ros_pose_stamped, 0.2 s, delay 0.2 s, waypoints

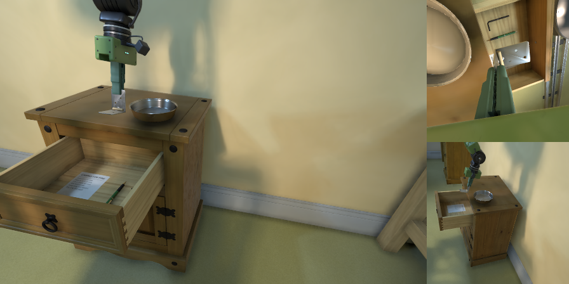R 782 -13 761, -23 0 -97, -97 0 23, 1. Base. Camera 278 -343 944, 87 10 -48, 16 -98 8
pose: {position: {x: 0.7822, y: -0.0133, z: 0.7614}, orientation: {x: 0.702, y: -0.703, z: -0.081, w: 0.079}}
gripper: {position: 0.0011}
base: {forward: 0.0000, left: 0.0000, turn_left: 0.000}

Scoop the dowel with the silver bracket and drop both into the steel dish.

pose: {position: {x: 0.8728, y: -0.0471, z: 0.7667}, orientation: {x: 0.702, y: -0.705, z: -0.073, w: 0.072}}
gripper: {position: 0.0000}
base: {forward: 0.0000, left: -0.0006, turn_left: 0.000}
